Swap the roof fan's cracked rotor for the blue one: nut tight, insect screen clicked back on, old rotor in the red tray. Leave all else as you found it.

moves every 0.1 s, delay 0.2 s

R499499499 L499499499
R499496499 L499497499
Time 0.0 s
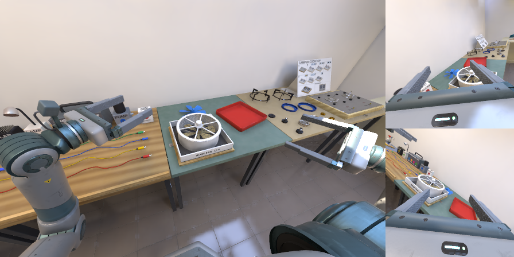C541 R594581336432510572565464567128e619646248 L452561347550507586586508449128e397636271

R499490499e500491500 L499491499e500492500
R500481498e500482500 L500482498e500483499
R500473498e501474501 L500472498e500474501
R500467498e504470502 L500467498e499469505
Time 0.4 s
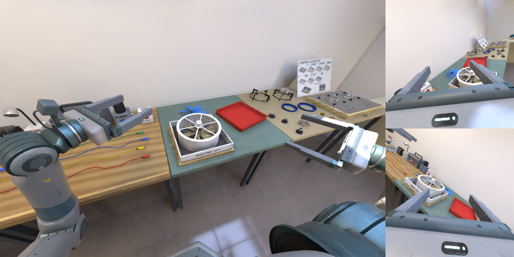C541 R594580336432510572565464567128e619646248 L452560348550507586586508449128e397636271

R499468499e503471502 L499468499e499470504
R499469499e502472502 L499470499e500471503
R499472499e500474501 L499473499e500474500
R499473498e499475500 L499474498e500475499
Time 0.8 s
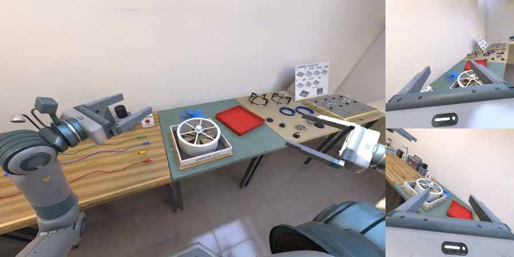C541 R594579336432510572565464567128e620646248 L452559348550507586586508449128e397635272

R499476498e498476499 L499475498e501477497
R499480498e494478497 L499480498e502481493
hold
hold
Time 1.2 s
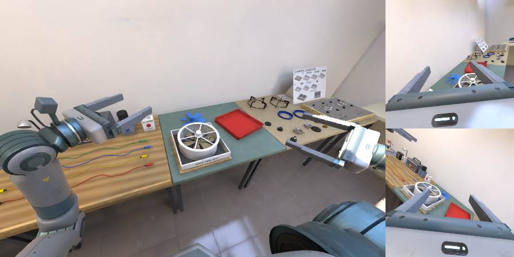C541 R594579336432510572565464567128e620646248 L452559347550507586586508449128e397635272

hold
hold
R500498499 L500498499
hold
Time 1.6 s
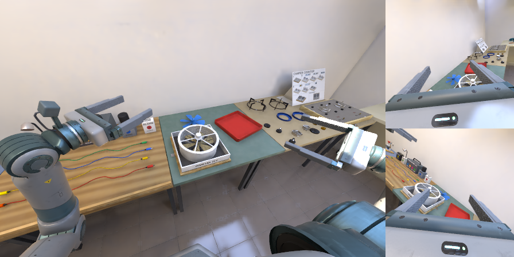C541 R594581336431510572565464567128e618646248 L452561347550507586586508449128e397636271

hold
R498501509498502500460 L506506505498499501460
R497505521495505501460 L515514512494499502460
R496510537491510502460 L527526522489498504460
R496513547488513503460 L535534528485497505467
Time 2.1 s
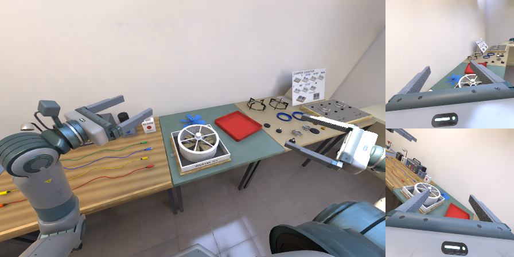C540 R594581337432510572565464566128e619646248 L453561348550508586586508450120e398636271

R496514552487515503460 L541540530484496506500
R496515553486515503487 L543542530484496506500
R495516554487515503500 L545543528484496507500
R493517555487515503500 L545544527483495507500
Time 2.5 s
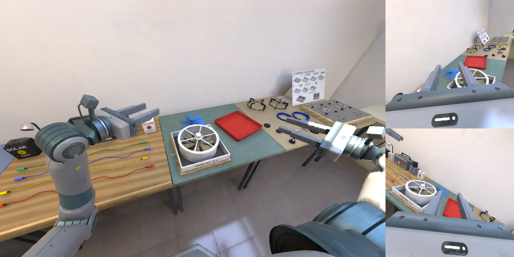C541 R592585352441518579575474561048e621644253 L463572357547523585587505451057e406634279

R493519555487515503500 L546544525482495507500e533485526
R493520553486515503500 L547544524481495507500e518474530
R493521550485516503500e499489546 L547544522480496507500e506463534
R492520547485516503500 L547544521480496507500e502454537
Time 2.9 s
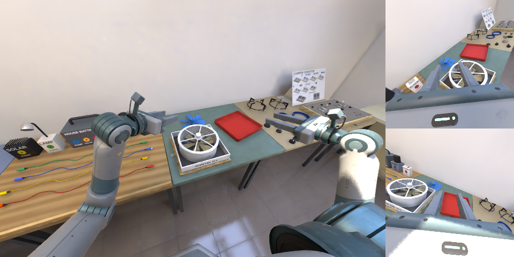C541 R590591371454529584585486551046e624640263 L479587367539543581589503455057e418631287

R492520545485517504500 L547544518479495507500e507448539
R492521542485517504500 L546542516480495508500e513445538
R493521540485517504500 L539538513482496507500e513450532
R492521537485516503500 L529535510486497505500e510460523
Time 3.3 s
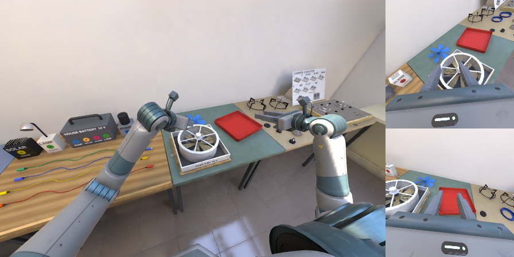C541 R588599388468542585593497536046e624636279 L496603375530564570591501460057e421617298

R490521535485516503500 L518531507e505480511
R488520533485515503500 L510527505
R487520531485516503500 L504517502
R485520529485515503500e479483544 L501508500
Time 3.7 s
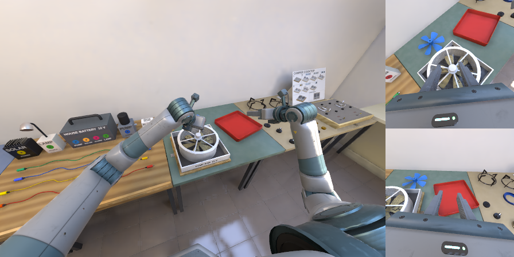C541 R585607401482556581598507517046e619632294 L507616379522578559593501464057e425603307

R485519527485515503500e484479541
R485518524485515504500e488475538 L500499499
R485516521486516504500e487474536
R485515518486515503500e485474535
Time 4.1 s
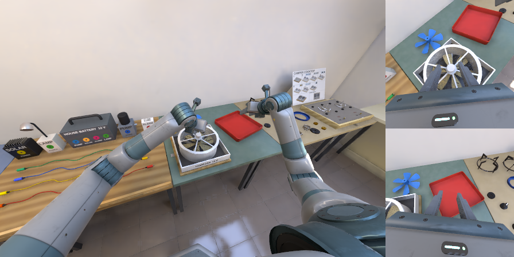C541 R581615412494570571599512497046e612627309 L509621380522578558593500464057e425605306

R485513516487514503500e485475532
R486511513488512503500e486477528
R490506508492508502500e490484518
R495502503
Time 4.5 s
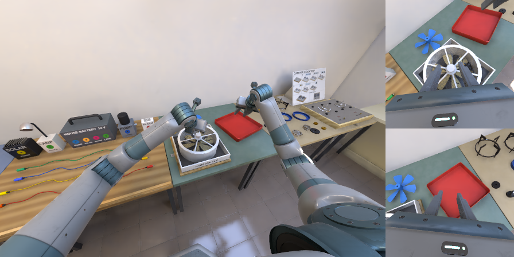C541 R576621419503581559596513477046e608618321 L509621380522578558593500464057e425605306

hold
hold
hold
hold
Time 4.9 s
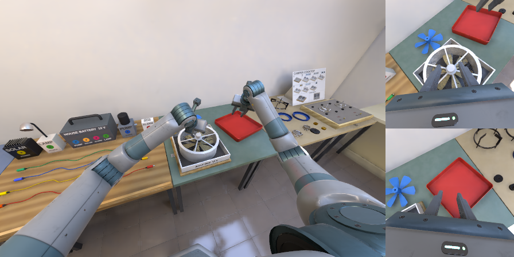C541 R574623421506585552594513469046e606614326 L509621380523578558593500464057e425605306

hold
hold
R499497497 L499498498
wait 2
L499498498
